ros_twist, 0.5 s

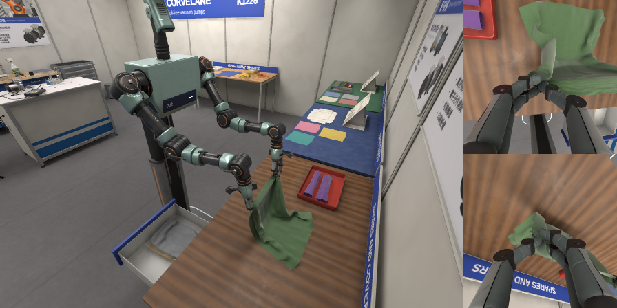R 629 -139 1025, 16 12 -98, -63 77 -1, 0, tips 0 -6 146, 12 5 147, -12 5 147. L 629 137 1026, 16 -15 -98, 1 -99 16, 0, tips 0 6 146, 12 -6 146, -12 -8 148. Base. Camera 927 -703 1716, -48 69 -55, 83 56 -2

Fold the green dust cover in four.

right_twist: {linear: {x: -0.077, y: 0.001, z: -0.070}, angular: {x: -0.14, y: 0.11, z: 0.00}}
right_gripper: {position: 0.000}
right_thumb: {thumb_x: 0.000, thumb_y: 0.000, thumb_z: 0.000}
right_index: {index_x: 0.000, index_y: 0.000, index_z: 0.000}
right_middle: {middle_x: 0.000, middle_y: 0.000, middle_z: 0.000}
left_twist: {linear: {x: -0.076, y: 0.001, z: -0.070}, angular: {x: 0.15, y: 0.11, z: -0.02}}
left_gripper: {position: 0.000}
left_thumb: {thumb_x: 0.000, thumb_y: 0.000, thumb_z: 0.000}
left_index: {index_x: 0.000, index_y: 0.000, index_z: 0.000}
left_middle: {middle_x: 0.000, middle_y: 0.000, middle_z: 0.000}
cmd_vel: {linear: {x: 0.000, y: 0.000}, angular: {z: 0.000}}
